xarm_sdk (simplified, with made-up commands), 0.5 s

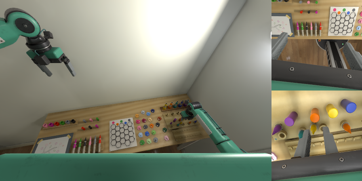R 496 -432 82, 0 0 -100, 17 -99 0, 25. L 501 365 599, 0 0 -100, 0 -100 0, 110. Base. Head 0 49. Camera 132 0 902, 65 0 -76, 0 -100 0
right.set_servo_cartesian([495.6, -432.4, 82.2, 179.8, 0.1, 9.8])
right.set_gripper_position(189)
left.set_servo_cartesian([501.1, 365.5, 599.5, 179.9, 0.1, 0.1])
left.set_gripper_position(850)
base.move(0.0, 0.0, 0.0)
head.move(-0.1, 49.3)

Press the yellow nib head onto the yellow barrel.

right.set_servo_cartesian([480.7, -424.6, 77.6, 179.9, 0.2, 9.8])
left.set_servo_cartesian([502.1, 365.7, 599.1, 179.9, 0.1, 0.1])
base.move(-0.1, -0.1, 0.0)
